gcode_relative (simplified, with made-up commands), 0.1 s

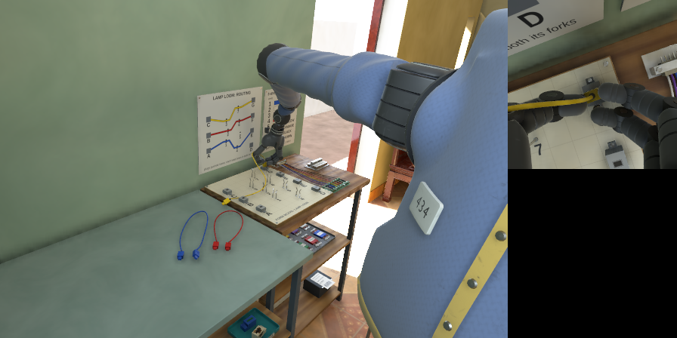R 184 -1249 51, 19 -27 -94, -94 -32 -10, 7, tips 0 -17 155, 15 15 160, -15 9 159. Base. Camera 399 287 684, -10 -91 -40, -100 9 5

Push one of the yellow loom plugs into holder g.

G91 G1 X-0.2 Y0.1 Z0.5 A0.0 B0.0 C0.0 S26.6
M100 (thumb) 0.0 -1.5 1.4
